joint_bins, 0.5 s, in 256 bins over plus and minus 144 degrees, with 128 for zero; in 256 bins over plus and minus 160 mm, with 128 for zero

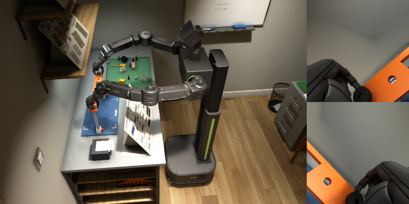R joints 102 28 -107 59 86 -55 31, 714 -199 257, -2 -1 -100, 100 7 -2, 23, tips 12 15 104, 13 63 106, 6 37 61, -8 34 54, -18 33 50. L joints 102 22 -109 56 85 -55 39, 721 158 257, -1 0 -100, -100 0 1, 23, tips 12 -15 105, 13 -63 105, 5 -36 61, -8 -33 53, -18 -33 49. Torso joints 759. Base. Camera 412 1325 1386, -5 -72 -69, -100 8 -2

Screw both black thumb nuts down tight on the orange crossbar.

122 120 142 105 143 115 80 47 128 132 128 128 123 128 128 128 129 128 128 128 128 128 128 126 117 127 114 126 113 149 47 128 124 129 128 130 128 128 128 129 128 128 130 128 128 128 128 128 128 128
